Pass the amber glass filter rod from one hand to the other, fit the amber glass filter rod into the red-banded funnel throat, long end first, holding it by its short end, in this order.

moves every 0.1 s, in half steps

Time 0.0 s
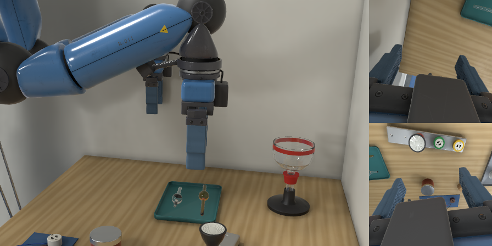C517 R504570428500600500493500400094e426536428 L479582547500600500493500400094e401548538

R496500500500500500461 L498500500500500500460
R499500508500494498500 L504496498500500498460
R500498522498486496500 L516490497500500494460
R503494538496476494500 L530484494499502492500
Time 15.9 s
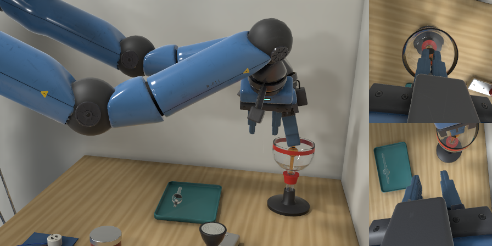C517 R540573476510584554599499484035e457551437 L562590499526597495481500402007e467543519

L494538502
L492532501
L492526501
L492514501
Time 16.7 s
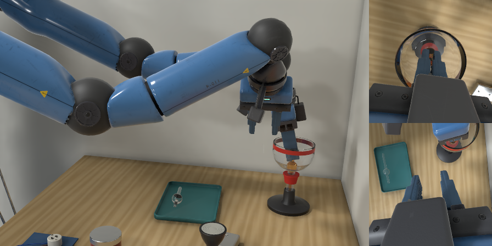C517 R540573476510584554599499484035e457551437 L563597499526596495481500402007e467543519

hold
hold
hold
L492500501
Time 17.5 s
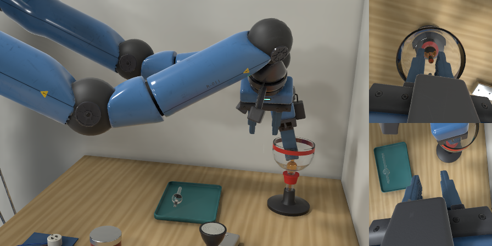C517 R540573476510584554599499484035e457551437 L562596499526597496481501402022e466544519

L480444503498500500500
L478432504496500502500
L474422504493500508500
L472420502489500511500
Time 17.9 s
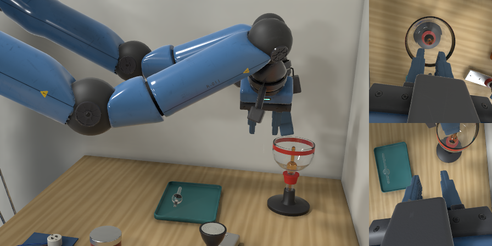C517 R540573476510584554599499484035e457551437 L558582499524597493481497402022e466545520

L476434502489500511500
L482454501491502509500
L490476499
L494492500498500502500
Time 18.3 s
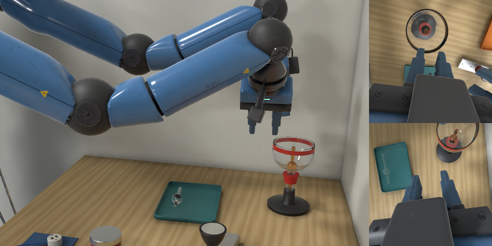C517 R540573476510584554599499484035e457551437 L555571499518597486480490403022e468541521

hold
hold
hold
hold
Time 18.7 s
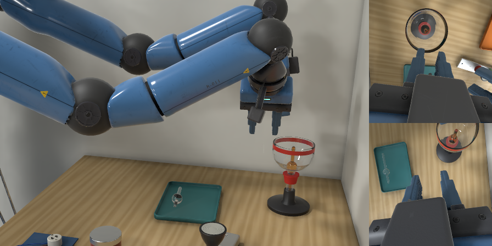C517 R540573476510584554599499484035e457551437 L555571499517597486480490402022e468541521

hold
hold
hold
hold
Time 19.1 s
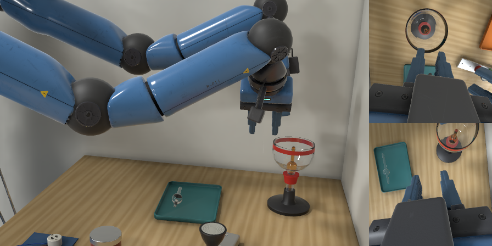C517 R540573476510584554599499484035e457551437 L555571499517597486480490402022e468541521

done
